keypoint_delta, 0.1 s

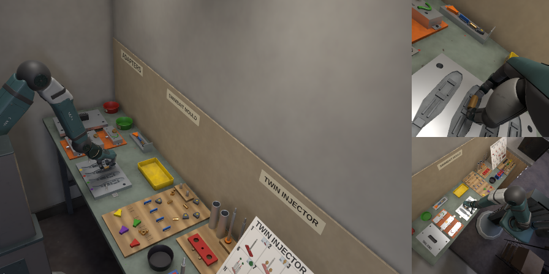R -344 1034 1180, -10 99 12, 81 1 58, 10, tips 13 29 124, 15 64 125, 7 44 67. Base. Camera 1069, 7 57 82, 99 -12 0

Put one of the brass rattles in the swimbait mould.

R500502497507500511492500499t502506499i500494499m500500500 B500500500
